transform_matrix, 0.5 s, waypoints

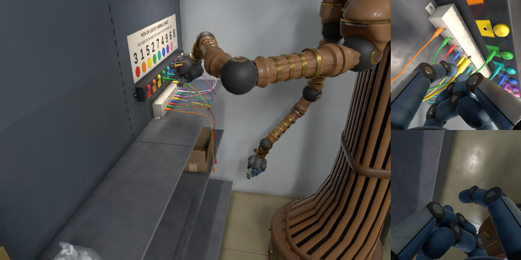R 442 -324 381, 30 -2 -95, -82 50 -27, 0, tips 0 28 137, 20 1 179, 0 -25 92, -20 0 178. L 793 17 1169, 55 -34 -76, 83 21 51, 0, tips 0 -28 137, 10 1 178, 0 24 92, -11 0 178. Base. Camera 379 1310 1641, 23 -85 -48, -97 -23 -5
right matrix: -0.481 -0.824 0.299 0.442 -0.866 0.499 -0.016 -0.324 -0.136 -0.267 -0.954 0.381; gripper: 0.000; thumb: 0.000 0.028 0.137; index: 0.020 0.001 0.179; middle: 0.000 -0.025 0.092; ring: -0.020 0.000 0.178
left matrix: 0.014 0.834 0.552 0.793 0.918 0.208 -0.337 0.017 -0.396 0.511 -0.763 1.169; gripper: 0.000; thumb: 0.000 -0.028 0.137; index: 0.010 0.001 0.178; middle: 0.000 0.024 0.092; ring: -0.011 0.000 0.178
base: 0.000 0.000 0.000

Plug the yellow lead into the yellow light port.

right matrix: -0.481 -0.824 0.298 0.442 -0.866 0.499 -0.018 -0.324 -0.134 -0.267 -0.955 0.381; thumb: 0.000 0.035 0.122; index: 0.020 0.000 0.179; middle: 0.000 -0.023 0.104
left matrix: 0.011 0.834 0.552 0.834 0.917 0.211 -0.338 0.020 -0.399 0.510 -0.762 1.164; thumb: 0.000 -0.034 0.124; index: -0.004 0.001 0.170; middle: 0.000 0.023 0.104; ring: 0.004 -0.001 0.169
